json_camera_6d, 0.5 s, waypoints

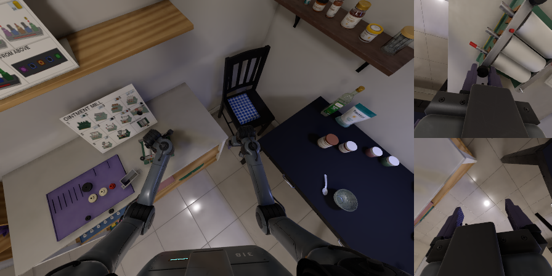R 189 52 863, 0 36 93, 100 -6 2, 94. L -252 79 837, 0 37 93, -63 -72 29, 27. Base. Camera 920, 0 -36 -93
{"right": {"position": [0.189, 0.052, 0.863], "rotation": [-0.061, -0.930, 0.362, 0.998, -0.057, 0.022], "gripper": 0.094}, "left": {"position": [-0.252, 0.079, 0.837], "rotation": [-0.779, 0.582, -0.232, -0.627, -0.723, 0.291], "gripper": 0.027}, "base": [0.000, 0.000, 0.000]}

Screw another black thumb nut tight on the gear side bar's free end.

{"right": {"position": [0.189, 0.051, 0.863], "rotation": [-0.061, -0.930, 0.362, 0.998, -0.057, 0.022], "gripper": 0.094}, "left": {"position": [-0.252, 0.078, 0.837], "rotation": [-0.853, 0.484, -0.194, -0.521, -0.792, 0.317], "gripper": 0.019}, "base": [0.000, 0.000, 0.000]}
